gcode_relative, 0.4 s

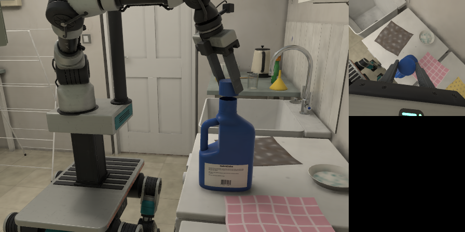R 215 584 319, -27 32 -91, 76 65 0, 57. Camera 1060 571 504, -94 -17 -31, -17 99 -2

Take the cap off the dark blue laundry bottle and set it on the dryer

G91 G1 X-65.9 Y-22.5 Z10.4 A0.0 B0.1 C-7.2 S42.4
